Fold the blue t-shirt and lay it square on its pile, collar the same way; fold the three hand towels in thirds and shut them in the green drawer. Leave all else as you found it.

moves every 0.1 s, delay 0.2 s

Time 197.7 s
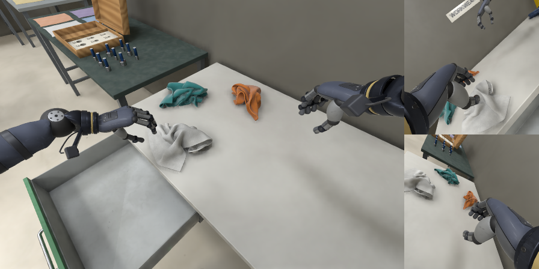C548 R568578335495598517474483595042t515518624i521575625m504575625r488576621l473578609e637555254 L458607349551583521422555470036t515479624i521428625m504428625r487427622l473425609e373574267 E500548

L504482533507489490500e507505510
L500481538507486490500e508505511
L497482543507483490500e509505513
L493484546506481491500e510505514
L488488548504479493500e511505515
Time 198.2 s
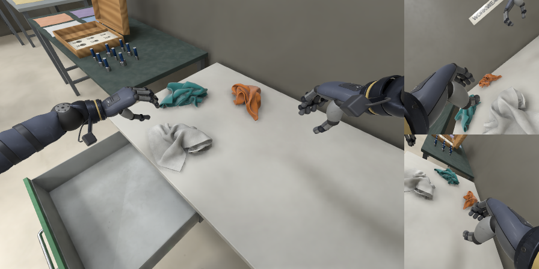C548 R568578335495598517474483595042t515518624i521575625m504575625r488576621l473578609e637555254 L459597368558570543441572463036t515479624i521428625m504428625r487427622l473425609e376575272 E500548

L484494548501477495500e513505516
L481502546498476497500e514506516
L480510543494476499500e515505517
L480518538489477501500e516504518
L482526531485479504500e518504518
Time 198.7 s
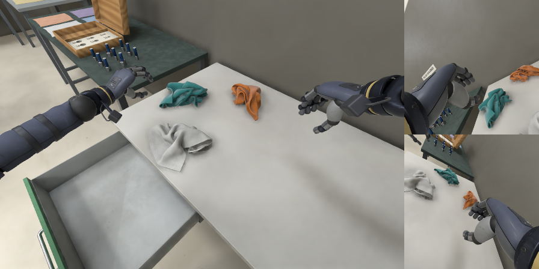C548 R568578335495598517474483595042t515518624i521575625m504575625r488576621l473578609e637555254 L451594395542564565467577446036t515479624i521428625m504428625r487427622l473425609e382577281 E500548

L486534521481482506500e518503517
L492539511477486507500e519502517
L498540502475491508500e520501518
L501535496475497509500e519499517
L500525492478504511500e516497515
